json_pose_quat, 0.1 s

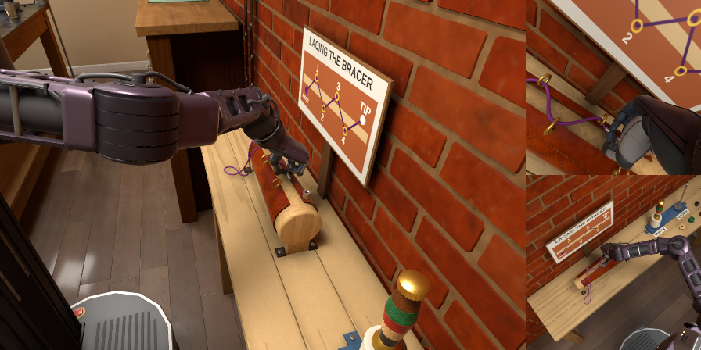R 616 -105 120, -4 1 -100, 99 -9 -4, 0, tips 16 30 90, 16 43 92, 6 38 54, -8 36 48, -18 34 44. Base. Camera 399 -661 568, 22 77 -60, 96 -27 1
{"arm": {"position": [0.616, -0.105, 0.120], "rotation": [0.019, -0.739, -0.673, 0.010], "gripper": 0.000, "thumb": [0.016, 0.030, 0.090], "index": [0.016, 0.043, 0.092], "middle": [0.006, 0.038, 0.054], "ring": [-0.008, 0.036, 0.048], "little": [-0.018, 0.034, 0.044]}, "base": [0.000, 0.000, 0.000]}

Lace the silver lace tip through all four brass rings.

{"arm": {"position": [0.613, -0.106, 0.120], "rotation": [-0.009, -0.793, -0.609, 0.033], "thumb": [0.017, 0.033, 0.088], "index": [0.016, 0.041, 0.090], "middle": [0.005, 0.038, 0.054]}, "base": [0.000, 0.000, -0.001]}
